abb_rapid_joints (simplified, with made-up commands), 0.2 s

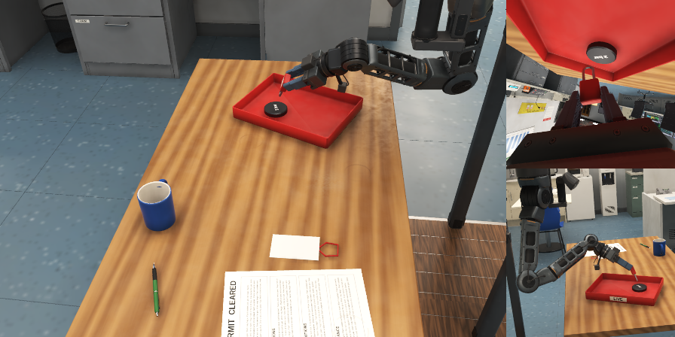R joints 120 30 -132 139 -16 -74 17, 725 -94 124, 79 -29 -55, 8 92 -37, 38. Torso joints 338. Camera 615 1210 872, 14 -76 -64, -99 -14 -4
MoveAbsJ [120.4,29.7,-132.4,138.7,-15.9,-73.8,17.2], v10, fine, tool0;
g_MoveTo 37.7;
Set_torso [337.7];

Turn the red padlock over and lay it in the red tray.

MoveAbsJ [130.3,28.9,-133.5,136.6,-12.7,-68.2,31.4], v300, fine, tool0;
g_MoveTo 35.8;
